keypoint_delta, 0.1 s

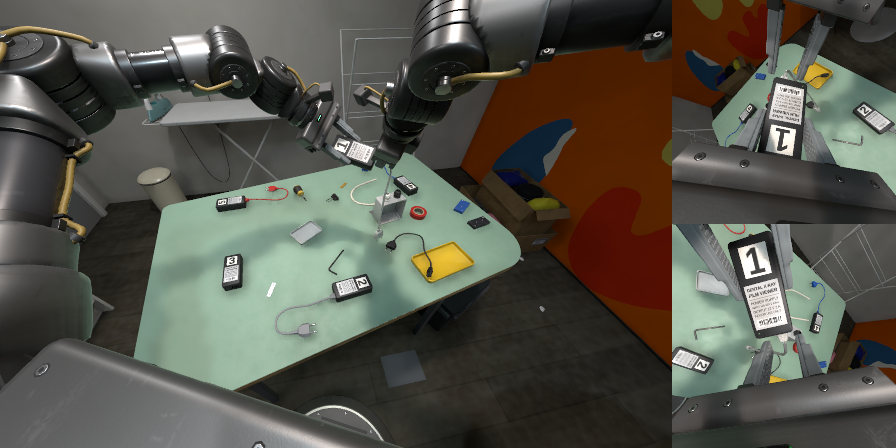R 110 260 471, -2 79 61, 41 -55 72, 32. L 33 263 505, 75 66 7, -42 56 -72, 50. Base. Head 14 46. Camera 612, 0 72 70, 100 0 0

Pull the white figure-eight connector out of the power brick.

R500512509499501500499500500 L500499499504495508496506494 B500500500 E499500
